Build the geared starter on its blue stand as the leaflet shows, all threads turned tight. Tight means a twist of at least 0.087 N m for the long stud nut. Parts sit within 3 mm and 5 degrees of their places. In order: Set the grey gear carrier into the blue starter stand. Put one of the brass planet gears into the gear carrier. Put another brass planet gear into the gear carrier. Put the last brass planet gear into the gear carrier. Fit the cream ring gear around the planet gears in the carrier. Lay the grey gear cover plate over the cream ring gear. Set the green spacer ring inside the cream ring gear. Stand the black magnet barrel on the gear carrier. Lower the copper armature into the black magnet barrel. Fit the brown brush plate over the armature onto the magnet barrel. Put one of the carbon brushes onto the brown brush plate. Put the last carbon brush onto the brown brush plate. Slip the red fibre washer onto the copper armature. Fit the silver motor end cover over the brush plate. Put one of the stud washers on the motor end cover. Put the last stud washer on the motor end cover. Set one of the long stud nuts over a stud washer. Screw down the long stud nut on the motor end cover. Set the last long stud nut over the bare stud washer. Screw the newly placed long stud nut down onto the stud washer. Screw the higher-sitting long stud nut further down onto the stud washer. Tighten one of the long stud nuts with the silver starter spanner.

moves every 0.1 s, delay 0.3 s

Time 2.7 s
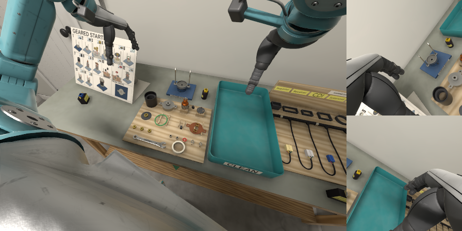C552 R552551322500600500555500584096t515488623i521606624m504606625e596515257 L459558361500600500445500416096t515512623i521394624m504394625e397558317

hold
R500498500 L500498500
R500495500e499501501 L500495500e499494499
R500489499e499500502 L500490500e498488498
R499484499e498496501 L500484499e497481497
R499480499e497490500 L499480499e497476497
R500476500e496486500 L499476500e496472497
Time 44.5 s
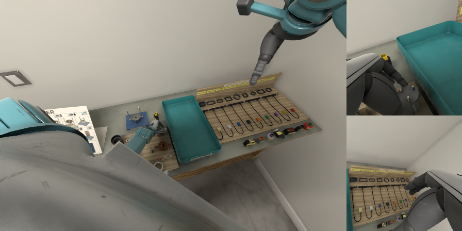C552 R557551330500600500555500584096t515488623i521606624m504606625e594535266 L485683363547587513527500404020t515477624i515429625m507455562e445613270

L500500500499500501500
hold
L500500500500500501500
L500499500500500501500
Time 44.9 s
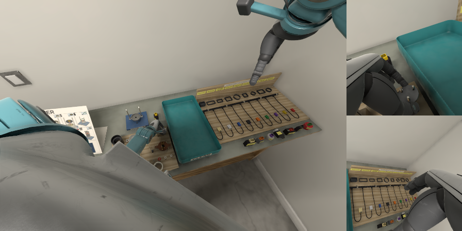C552 R557551330500600500555500584096t515488623i521606624m504606625e593535266 L485683363546588513527500404020t515477624i515429625m507455562e445613270

hold
hold
L500500500
hold
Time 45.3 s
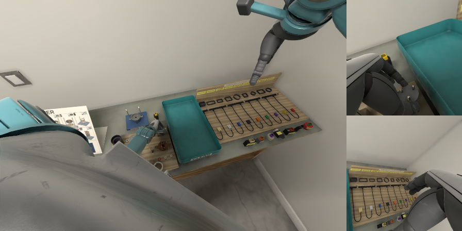C552 R557551330500600500555500584096t515488623i521606624m504606625e594535266 L485683363545588513527500404020t516477625i515428625m507455562e446613270

hold
L500500500499500503500
L501499500498500506500e504500502
L501498501498500509500e503500504
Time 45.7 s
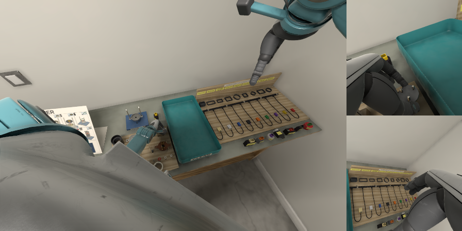C552 R557551330500600500555500584096t515488623i521606624m504606625e594535266 L485683363545588513527500404020t516477625i515428625m507455562e446613270

L501498501497500510500e502500506
L501499501497500510500e501500507
L502500500497500509500e500500509
L502499500497500509500e499499510
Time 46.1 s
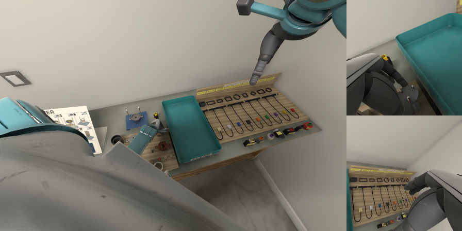C552 R557551330500600500555500584096t515488623i521606624m504606625e593535266 L485683363536593510527500404020t516477625i515429625m507455562e447613271

L502499500497500510500e498499511
L501500501497500510500e498499513
L501500501497500510500e499498514
L502500501497500510500e499497515
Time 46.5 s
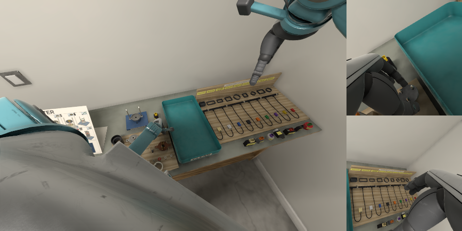C552 R557551330500600500555500584096t515488623i521606624m504606625e594535266 L485683363524597506527500404020t516477625i515428625m507455562e447613274

L502499500497500509500e499497515
L502499500497500509500e500497516
L502500501497500509500e501497516
L502500501498500508500
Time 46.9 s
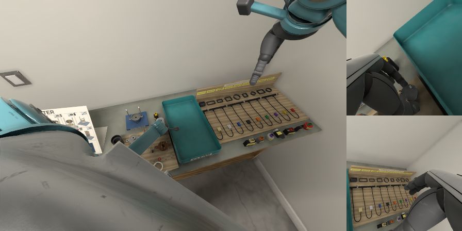C552 R557551330500600500555500584096t515488623i521606624m504606625e593535266 L485683363509600502527500404020t516477625i515428625m507455562e447612280

L501499500498500507500e503497511
L502495500
L501491501
L501487500
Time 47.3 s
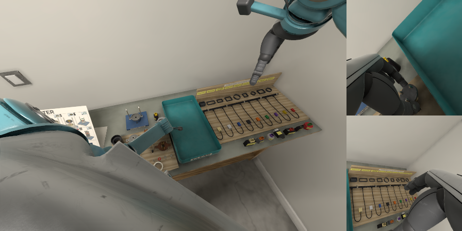C552 R557551330500600500555500584096t515488623i521606624m504606625e593535266 L485683363497600499528500404020t516477625i515428625m507455562e448611286

L500484500
L500489500
L500495500
hold
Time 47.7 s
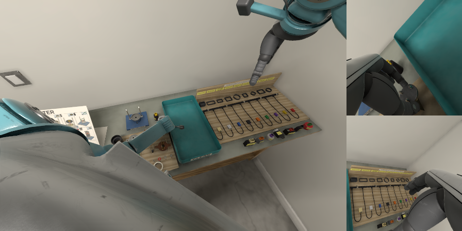C552 R557551330500600500555500584096t515488623i521606624m504606625e594535266 L486679363495600498527500404020t516477625i515429625m507455562e447611288

hold
hold
L498500500500503498500
L496500499501506496500
L493500499501509493500
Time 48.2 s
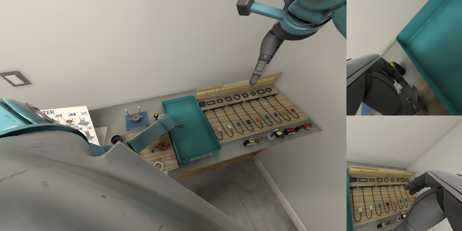C552 R557551330500600500555500584096t515488623i521606624m504606625e594535266 L486677363495600498527499404020t516477625i515429625m507455562e446611287

L492500498501511492500
L492500499501512491500
L492500499501512491500
L492500499501512490500
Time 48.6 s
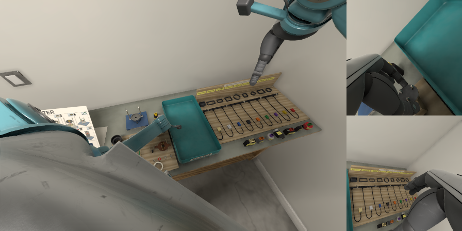C552 R557551330500600500555500584096t515488623i521606624m504606625e593535266 L485677363500600499520499402020t516477625i515429625m507455562e441611286

L492501498501512490500
L492501498501512491500
L492500498500511492500
L493501499500509493500
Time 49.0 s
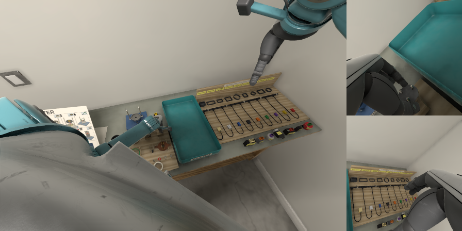C552 R557551330500600500555500584096t515488623i521606624m504606625e594535266 L482677362513599499503499400020t516477625i515429625m507455562e429608285

L495503500500506495500
L498503500500503497500
hold
Lt499492498
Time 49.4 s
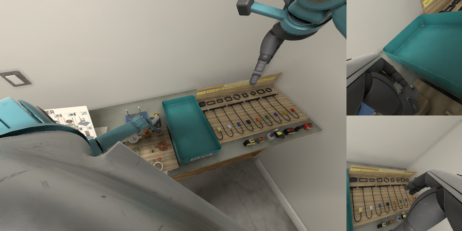C552 R557551330500600500555500584096t515488623i521606624m504606625e594535266 L479677362524597497487501401020t516477625i515429625m507455562e419603288

hold
hold
hold
L500502500
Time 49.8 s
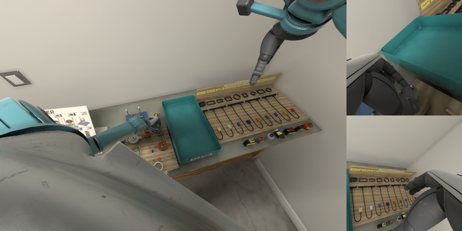C552 R557551330500600500555500584096t515488623i521606624m504606625e593535266 L479678362527596497484501401020t516477625i515428625m507455562e418602289

hold
L501502500500500499500
L501502500
L500503499
